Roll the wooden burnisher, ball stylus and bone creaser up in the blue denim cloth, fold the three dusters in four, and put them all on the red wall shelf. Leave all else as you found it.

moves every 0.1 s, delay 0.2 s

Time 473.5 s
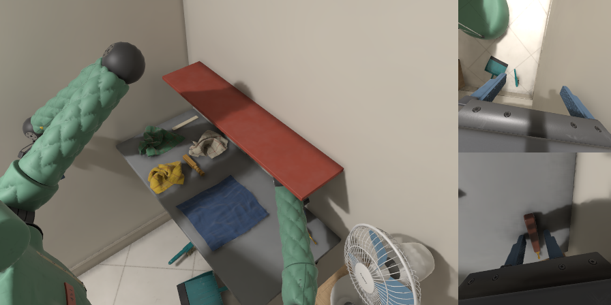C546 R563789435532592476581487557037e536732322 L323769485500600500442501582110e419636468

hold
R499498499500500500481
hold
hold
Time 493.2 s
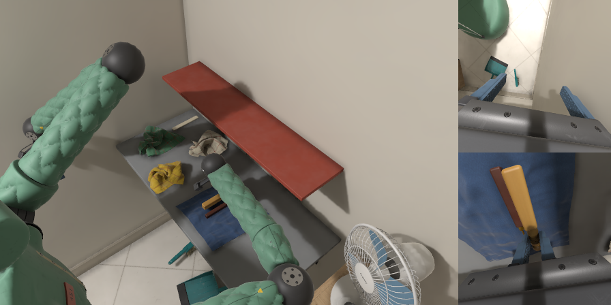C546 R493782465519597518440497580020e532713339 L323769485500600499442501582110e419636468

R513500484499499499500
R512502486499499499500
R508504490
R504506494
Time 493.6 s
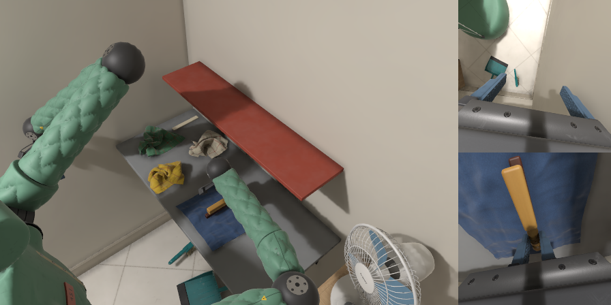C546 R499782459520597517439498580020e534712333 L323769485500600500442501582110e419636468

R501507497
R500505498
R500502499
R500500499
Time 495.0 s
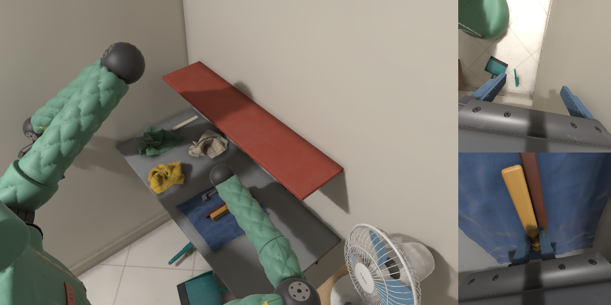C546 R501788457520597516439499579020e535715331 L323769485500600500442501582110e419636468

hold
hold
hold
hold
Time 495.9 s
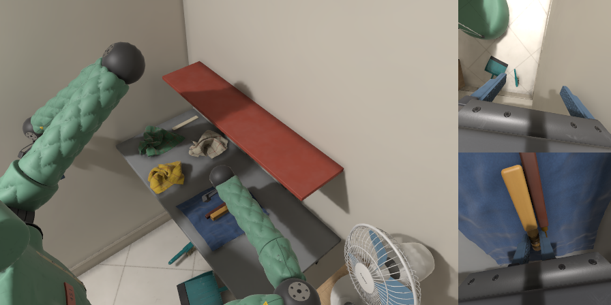C546 R501789457520597516439499579029e535715331 L323769485500600500442501582110e419636468

hold
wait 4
R500497499 L503498501
R500496498 L509497504501500500493
R500493498 L519496511502500499500
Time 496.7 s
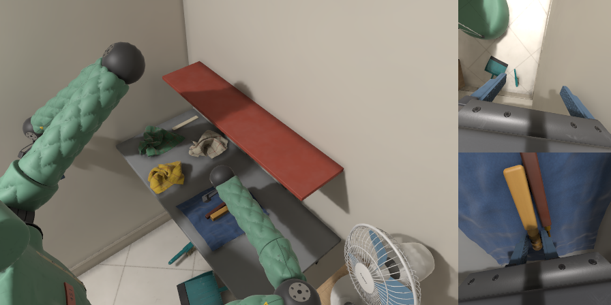C546 R501788456520597516439499579027e535715331 L323769485500600499442501582110e419636468

R499490498 L528494517503499498491
R499487498 L535493522503499498500
R498486497499500499500 L539493525503500498492
R498486498 L541493526503500498500e523501470
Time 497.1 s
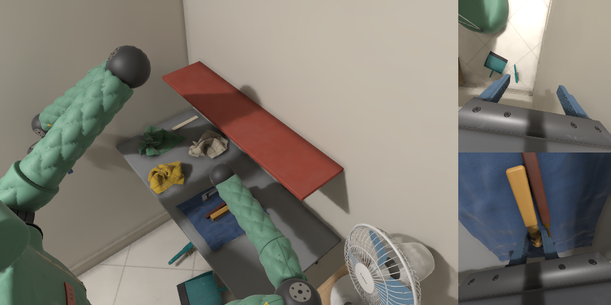C546 R501786456520597516439499579027e535714330 L332768491502600502442499581095e424635462

R498486498 L541492527504499498493
R500487495 L541492526504499497500
R501487491500500500506 L542491526504499497493
R503489485500500501500 L541492526504500498500e517505478
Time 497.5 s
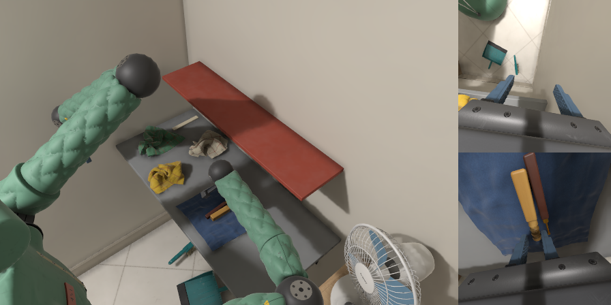C546 R501781455521597515439501579027e535711331 L349765503504600507441497581080e433634450

R506490479499500501511 L541493527504500498494
R508492475499500501500 L541495528504500497500
R508493475499499501506 L539497528504499496496
R509493473 L539500530504499496500e509511495
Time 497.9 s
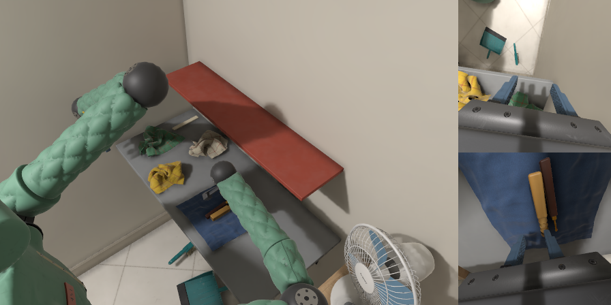C546 R503777449520597515439501579038e537708325 L367763515507599512440495580067e439635441

R508492473499500502505 L538501531504500496496e508511499
R508492473499500502500 L538502532504500496500e507513502
R508493474499499501505 L538502532504500496495e507514503
R508494473499499501500 L538503532504500496500e507515504
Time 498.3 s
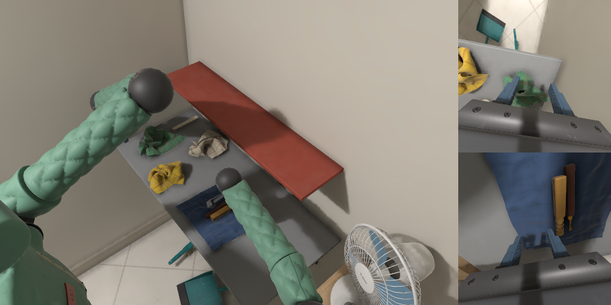C546 R507774438518597514439500579049e540707314 L383763528512598517440493579059e442637438

R508493474499500501506 L537502531504500496496e507515505
R508492473499500501500 L537502531504499496500e506516507
R508492473499500501505 L537502532504499496496e506517508
R508493474499500502500 L537502532504500496500e505518510
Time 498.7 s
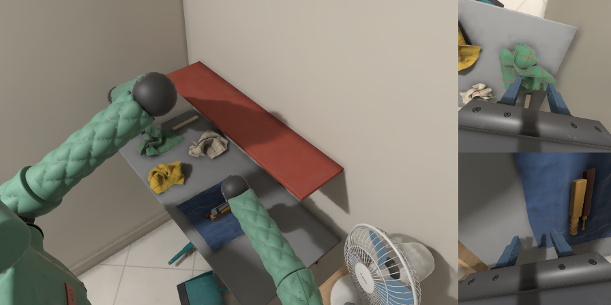C546 R511772428517598513438500578060e542706303 L399765542517596522439493579050e444641439

R508493475499500501505 L536502531504500496496e505518510
R507493476499499501500 L534502530504500496500e505519510
R505493479499499501500 L530501526504500496500e504517510
R504495485 L521500518e503514508
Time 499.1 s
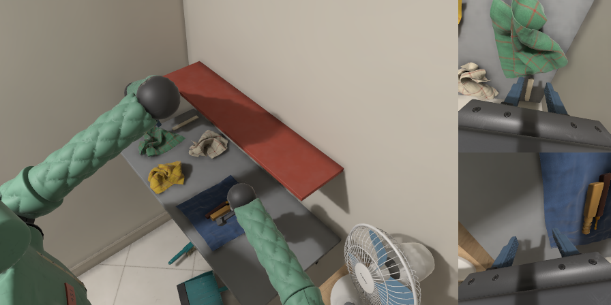C546 R514769417515598512438500578070e543704292 L415767555521594527438492578042e445646442

R502496491 L511500510
R500498496 L503499504501500499500
L500499501
hold
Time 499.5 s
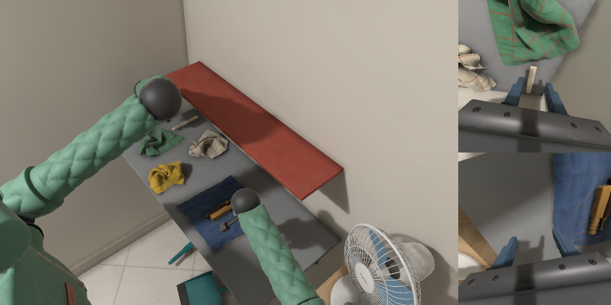C546 R516768411514598511437500578070e543703285 L423767562524593529438491578042e446649445

L499499500
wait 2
L498498499
R498499501 L498497499
hold
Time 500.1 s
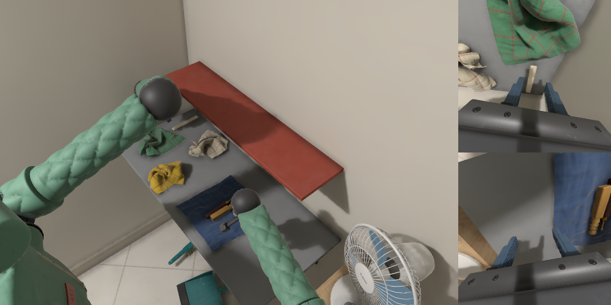C546 R516768411514598511437500578070e543703284 L423767563524592530438491578042e446649445

hold
hold
L500501501
L501504502500500500497
L505509505500500499500
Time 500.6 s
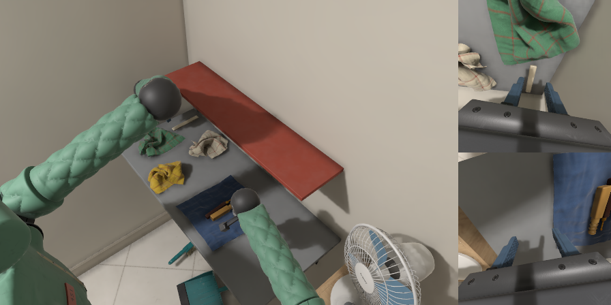C546 R516768412514598511437500578070e543704285 L423767563524592530438491578042e446649445

L508514509501500498500
L510519511501500497500e501520515
L511522511e500521516
L511519510500499498500
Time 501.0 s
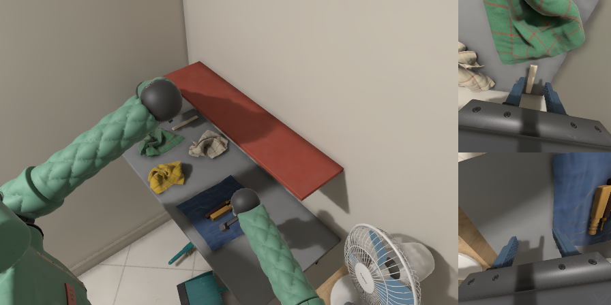C546 R516768412514598511437500578070e543704285 L425771565525592530438492578039e446652447

L510517509500499499497
L508516507499499500500
L507515506498499501500
L506513504498499501500
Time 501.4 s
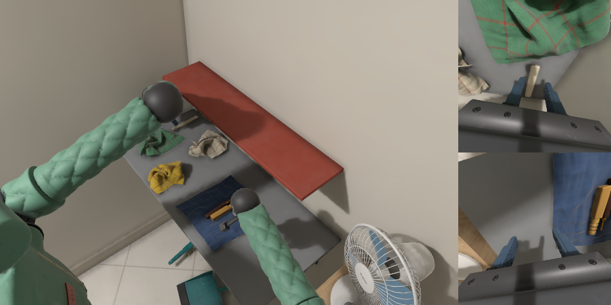C546 R516768412514598511437500578070e543704285 L430780569527591531437493577039e446658452

L505511503
L503507502499499500500
L501503501e500511507
L500500501e500508505
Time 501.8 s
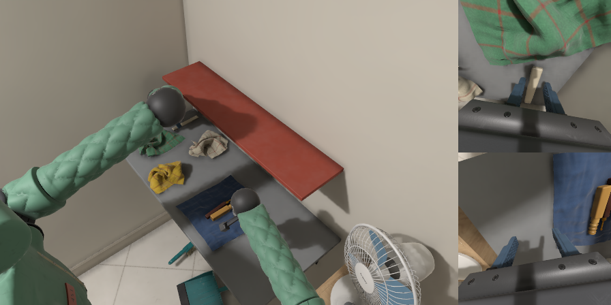C546 R516768412514598511437500578070e543704285 L433786572526592529436494577036e447664454

Le501509504
hold
L499499499
hold
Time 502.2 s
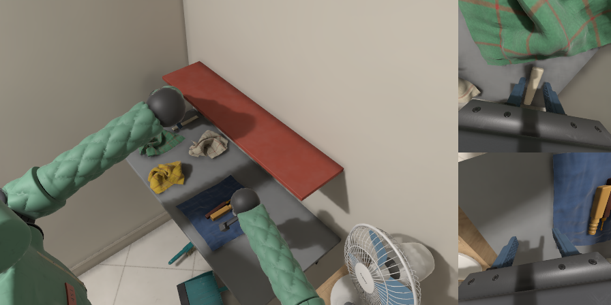C546 R516768412514598511437500578070e543704285 L433787572526592528435495576036e446665455

hold
L499499499
L499502499
L499504500
L499504500
L499504500
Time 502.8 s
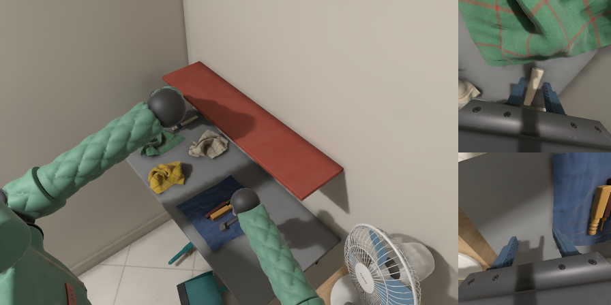C546 R516768412514598511437500578070e543704285 L433788572526592528435495576036e447665455

L499504499
L499503499
L499499499
hold
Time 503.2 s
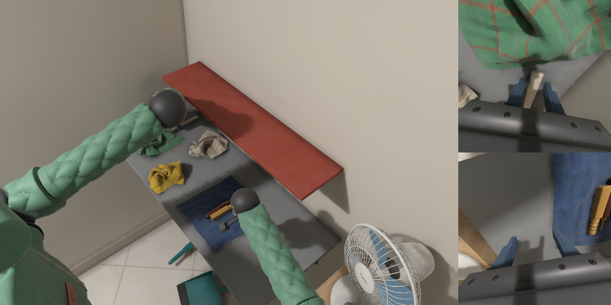C546 R516768412514598511437500578070e543704285 L433790572526592528435495576036e447667456

hold
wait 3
L499499500500500500482
hold
hold
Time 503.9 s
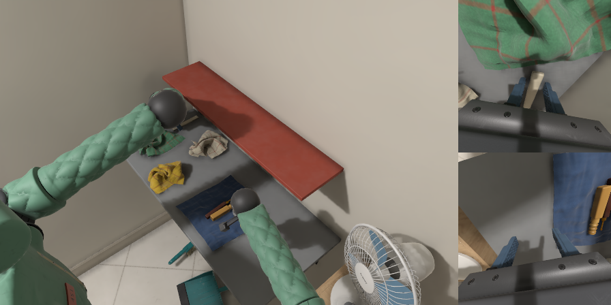C546 R516768412514598511437500578070e543704285 L433790572526592528435495576036e447667456

hold
L499498499500500500490
L499498499500500500490
L499498499500500500490
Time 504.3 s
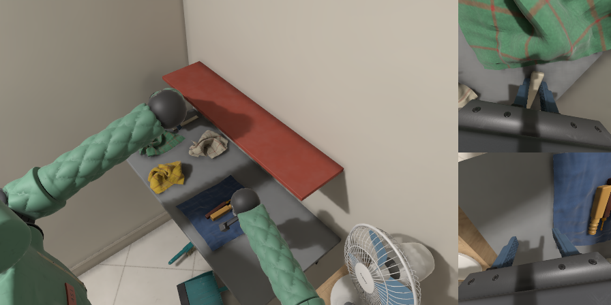C546 R516768412514598511437500578070e543704285 L433790572526592528435495576021e447667456

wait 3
L499497499
L499495499501501500500
L498490498501501499500
L496485496501501498500
L493479493501502498500
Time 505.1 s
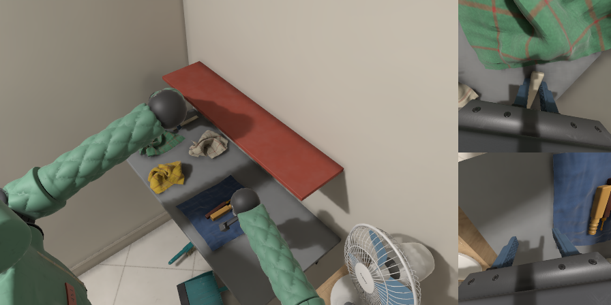C546 R516768412514598511437500578070e543704285 L433789572525592528436494576021e447666455

L491476489502502498500e499487494
L487470485502501498500e498481490
L483467481501500498500e498479488
L479467478501500498500e497478487
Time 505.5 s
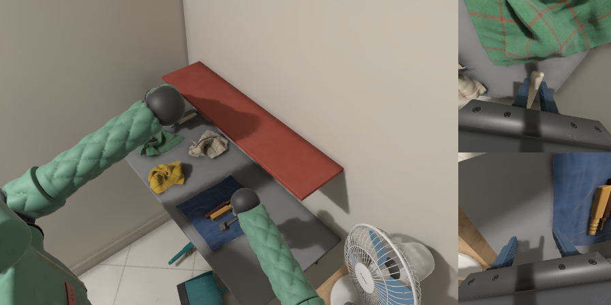C546 R516768412514598511437500578070e543703285 L431782570529591529437494578021e446660453

L478469475501500498500e497477486
L476474471500500497500e496479486
L475477470500500497500e496481487
L474479468500500497500e495481488
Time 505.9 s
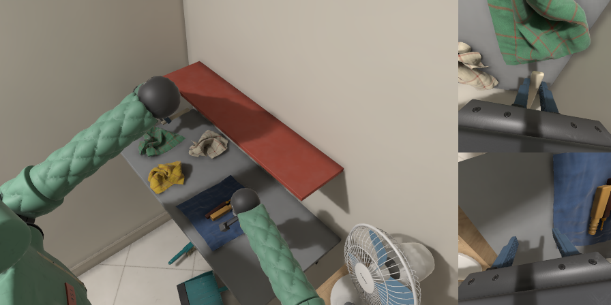C546 R516768412514598511437500578070e543703285 L423769560531590531437495578021e444647446

L475480468500500496500e494481489
L476483470e494485491
L478485473500501497500
L485489481
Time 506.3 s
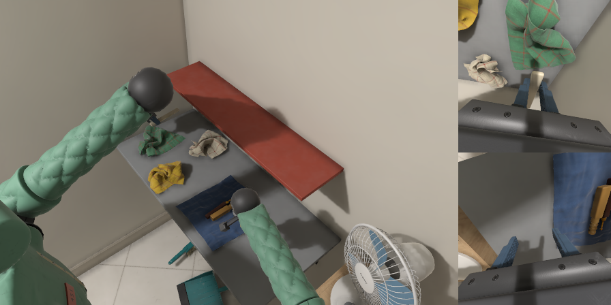C546 R516768412514598511437500578070e543704285 L414760547536588532437497578021e441637440

L490494489499500499500
L496497496
L498498499500500499500
hold
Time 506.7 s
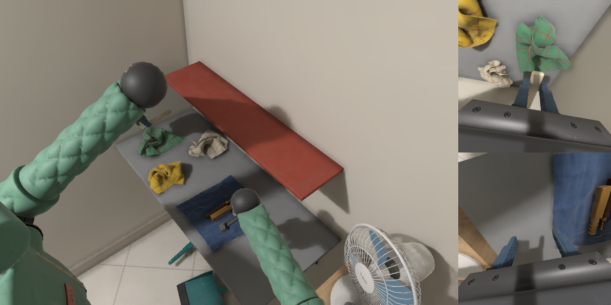C546 R516768412514598511437500578070e543704285 L407756539538587531437499578021e439631436

hold
hold
L497498498500501500500
L492495494500504499500e502504503
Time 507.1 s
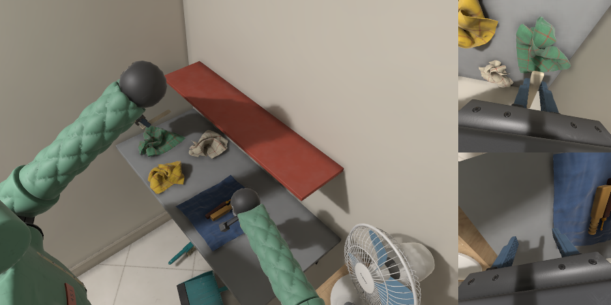C546 R516768412514598511437500578070e543704285 L407756539539587531437500578021e439631436

L484490488500507498500e501504504
L476486480500511498500e500503504
L471481472500514497500e500502503
L466476465500517496500e500501503
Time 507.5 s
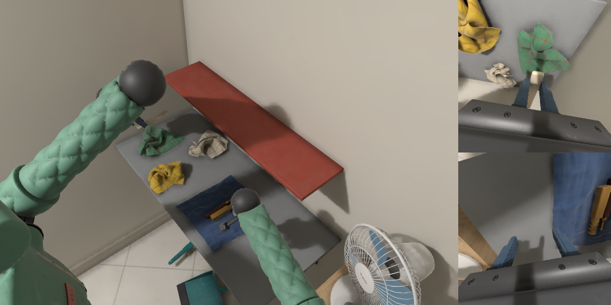C546 R516768412514598511437500578070e543704285 L403753535542586529443501582021e438631437

L464471458500518495500e501502501
L465468452499519495500e503503498
L468465448499519495500e506505495
L471463446498518495500e510508493
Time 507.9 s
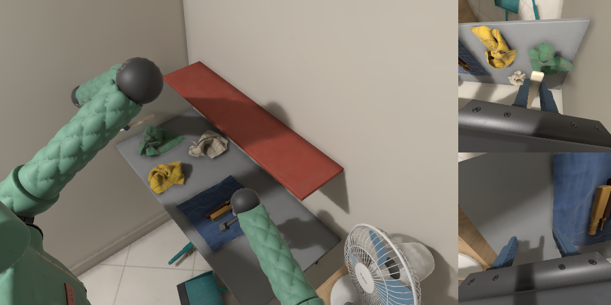C546 R516768412514598511437500578070e543704285 L389743520553583518465503594021e437629437

L477465448498515496500e512510491
L482468453498513496500e514511489
L487473461498510497500e513511490
L491481472498507497500e511510493
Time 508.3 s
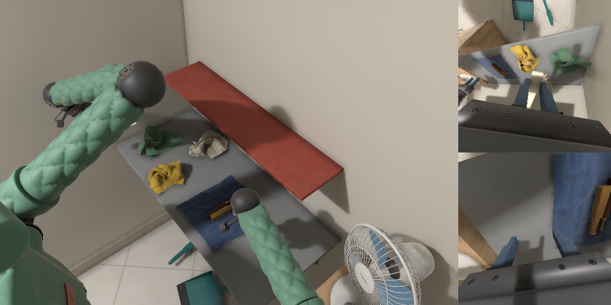C546 R516768412514598511437500578070e543704285 L379728498560580503488505599021e439630435

L496488485499504498500e508508495
hold
hold
hold
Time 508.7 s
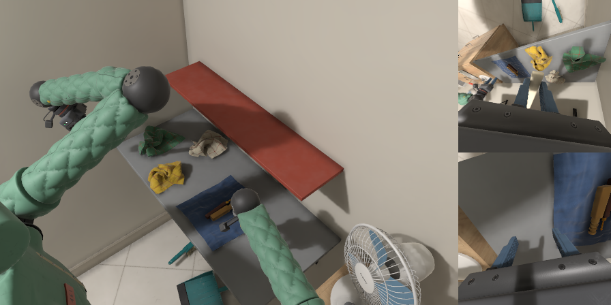C546 R516768412514598511437500578070e543704285 L376722488563578497496507600021e442632432

L498499500
hold
Le511517500
Le516526502
Le518530503
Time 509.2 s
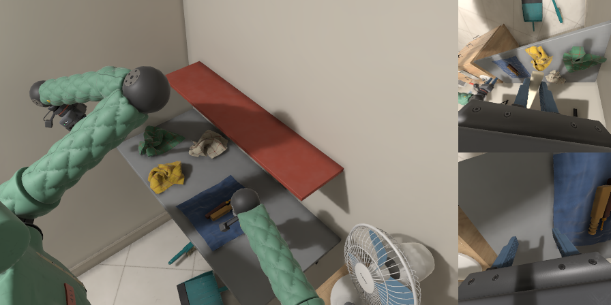C546 R516768412514598511437500578070e543704285 L376722488563578497496507600021e442632432

Le516528503
L497499501500500500500e513523503
L493498504502498501500e506510500
L488496508504496502500e503502499
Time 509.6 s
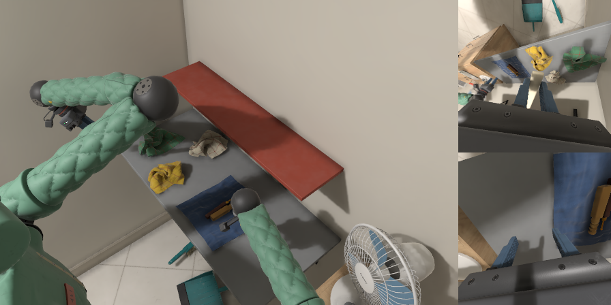C546 R516768412514598511437500578070e543704285 L377722488563578497496507600021e447641434

L483494512506493504500e506512501
L480492516507491507500e509518501
L478490518508490508500e510517499
L477486518509491509500e508512497
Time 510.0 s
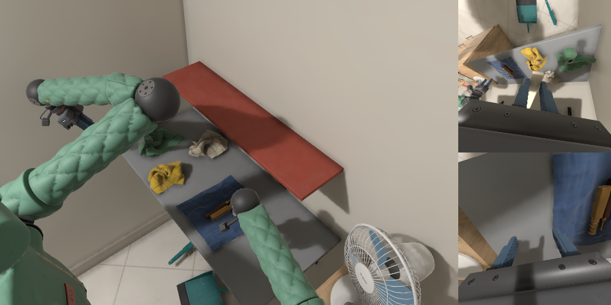C546 R516768412514598511437500578070e543704285 L372720491560580504491502600021e447643436

L476483518510490509500
L478482517510491509500
L480480516511491509500
L482477515512492510500
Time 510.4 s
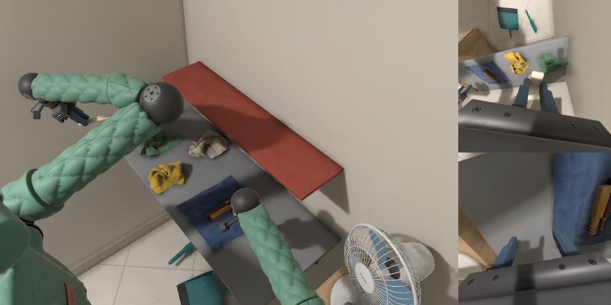C546 R516768412514598511437500578070e543704285 L364715499548585521478488597021e449647437

L485475514512493510500
L487473513512493510500
L491472512513494509500
L493470510513495509500
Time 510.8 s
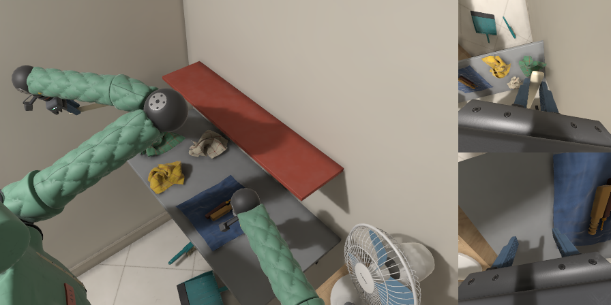C546 R516768412514598511437500578070e543704285 L356707505532586540470469590021e452650433

L497469509513496510500e519531481
L500468508513496510500e522551490
L505467508514497509500e523565497
L509467507514498509500e519571502
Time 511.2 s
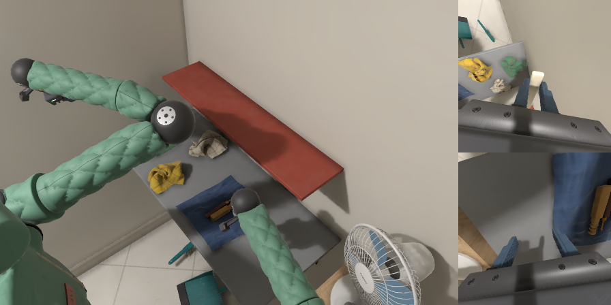C546 R516768412514598511437500578070e543704285 L354694509516581557469450581021e457657427

L513467505514499508500e515570502
L516465504515500507500e512571503
L519463503516501505500e507566505
L523461502517501504500e502567508
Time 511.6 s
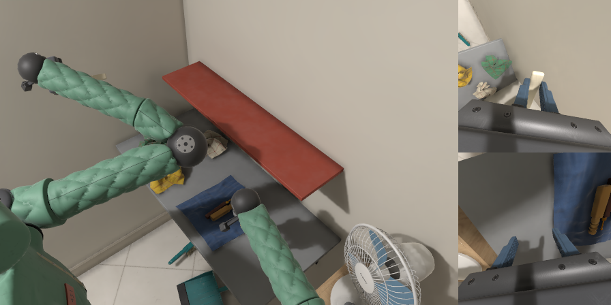C546 R516768412514598511437500578070e543704285 L358680512503569572475431568021e464682428

L526460502517501501500e496568516
L528460501517502499500e491567522
L529461500517503498500e493550511
L531460498516504496500e495539505
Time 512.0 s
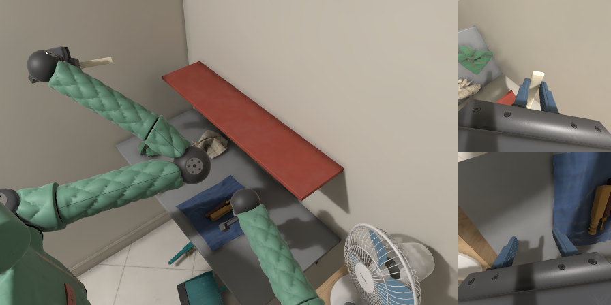C546 R516768412514598511437500578070e543704285 L368664513500551586480416550021e465706433

L533461494515505495500e498531498
L533462493515506495500e495532503
L535464491515507494500e497531499
L536466490514507494500e494532503
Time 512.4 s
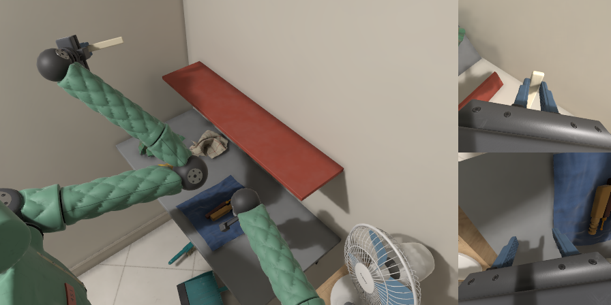C546 R516768412514598511437500578070e543704285 L382648512506530595478407531021e462720438

L538468486513508494500e496527497
L538471484511509495500e493528504
L540473481511510495500e495525498
L538477482510510495500e498523492
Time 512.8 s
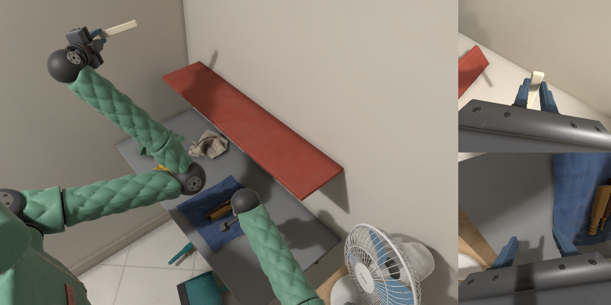C546 R516768412514598511437500578070e543704285 L398634507516510598474405514021e460728440

L536480482508510495500e495523499
L531485483506509497500e495522500
L524490487505507498500e497519496
L515492490504505498500e496516499
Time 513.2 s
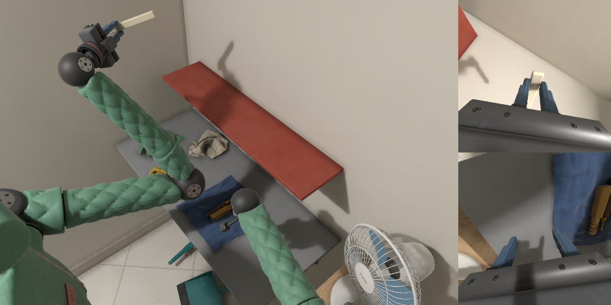C546 R516768412514598511437500578070e543704285 L415624499530495595468405505021e459734440

L507496495502503499500e495514502
L500498499e496511502
hold
hold
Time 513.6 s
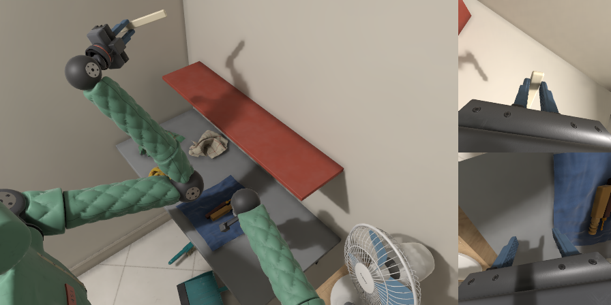C546 R516768412514598511437500578070e543704285 L424622495537489592467406502021e457738441

hold
hold
L497499501
hold
hold
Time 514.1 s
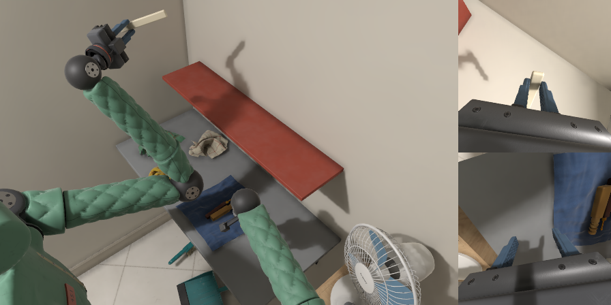C546 R516768412514598511437500578070e543704285 L424622495537489592467406502021e457738441

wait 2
L498498500
L499496498e498506499
L501493497499501499500e497504504
L503489495e496501507
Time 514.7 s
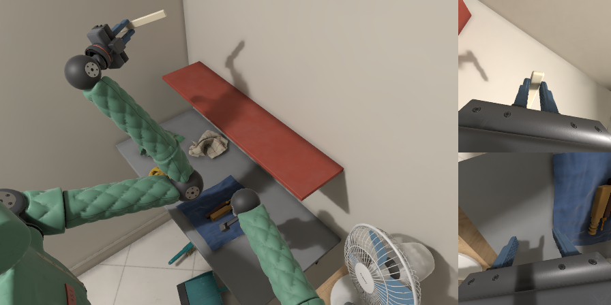C546 R516768412514598511437500578070e543704285 L423621495537489592467406502021e457738441

L505486493499502500500e495498511
L508483490499503500500e494495514
L510481488498504500500e494493517
L513479485498504499500e492489518
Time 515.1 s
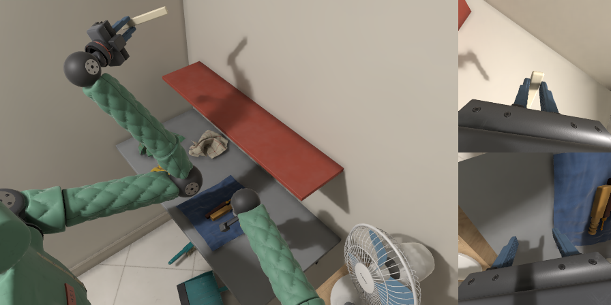C546 R516768412514598511437500578070e543704285 L426618493539490592466406504021e456735445

L517477482498505499500e490487521
L522476479497507500500e489486524
L527477475497509500500e487484525
L533478471496511500500e487483524
